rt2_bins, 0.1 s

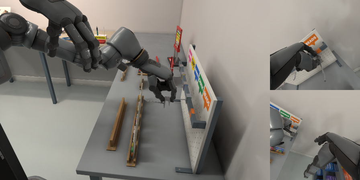R 540 22 486, 0 0 -100, 100 0 0, 96, tips 17 -13 122, 29 106 123, 6 107 125, -18 107 121. L 695 239 287, 15 2 -99, -95 -28 -15, 0, tips 28 -49 120, 26 -78 126, 6 -35 77, -12 -33 68. Base. Camera 809 -277 638, -32 78 -53, 92 39 1

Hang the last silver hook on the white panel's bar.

0 128 128 128 128 128 128 0 128 128 128 128 128 128 128 128 128 128 128 128 143 132 129 128 128 128 255 128 128 128 128 128 128 128 128 128 128 128 128 128 128 128
